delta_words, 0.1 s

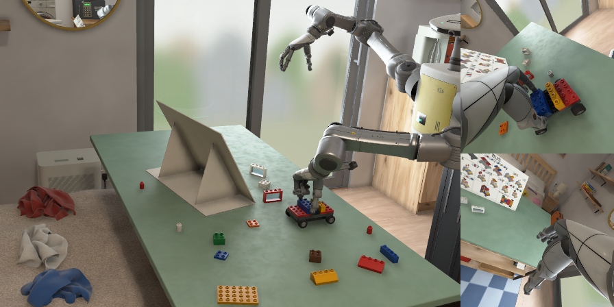R 306 415 2221, 0 100 0, -97 0 -22, 104, tips 9 -10 133, 25 112 135, 7 113 135, -11 113 131. L 276 693 1474, 0 100 1, 39 1 -92, 41, tips 12 -12 134, 16 -89 135, 7 -48 68, -11 -46 60. Base. Camera 749, 2 34 94, 100 -6 0

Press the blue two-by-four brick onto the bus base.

R right 0 tipaway 0t500500500 L right 1 tipaway 0 close 1t500500500i501500500m500500500r500500500 B500500500
